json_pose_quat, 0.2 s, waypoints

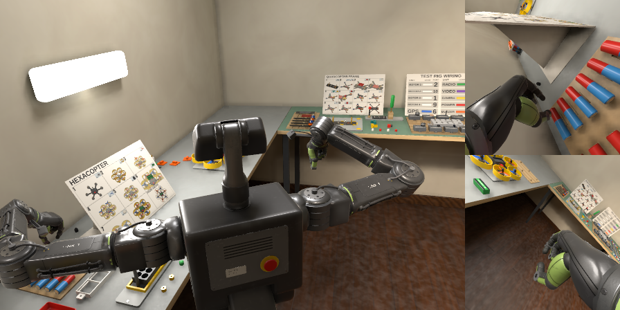R 399 -392 1010, 1 0 -100, 94 -34 1, 11, tips 17 29 106, 18 65 108, 6 44 74, -10 40 66, -21 39 59. L 455 600 881, 22 24 -95, -74 68 0, 13, tips 15 -27 124, 15 -66 126, 6 -43 74, -10 -40 66, -22 -39 59. Base. Camera -684 150 1590, 90 -19 -39, -24 -97 -8
{"right": {"position": [0.399, -0.392, 1.010], "rotation": [0.002, 0.819, 0.574, 0.005], "gripper": 0.011, "thumb": [0.017, 0.029, 0.106], "index": [0.018, 0.065, 0.108], "middle": [0.006, 0.044, 0.074], "ring": [-0.010, 0.040, 0.066], "little": [-0.021, 0.039, 0.059]}, "left": {"position": [0.455, 0.600, 0.881], "rotation": [0.149, -0.396, 0.904, 0.066], "gripper": 0.013, "thumb": [0.015, -0.027, 0.124], "index": [0.015, -0.066, 0.126], "middle": [0.006, -0.043, 0.074], "ring": [-0.010, -0.040, 0.066], "little": [-0.022, -0.039, 0.059]}, "base": [0.000, 0.000, 0.000]}

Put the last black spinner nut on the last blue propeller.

{"right": {"position": [0.398, -0.392, 1.010], "gripper": 0.010, "index": [0.017, 0.065, 0.108], "middle": [0.006, 0.044, 0.073]}, "left": {"position": [0.477, 0.596, 0.877], "middle": [0.006, -0.044, 0.074], "little": [-0.021, -0.039, 0.059]}}
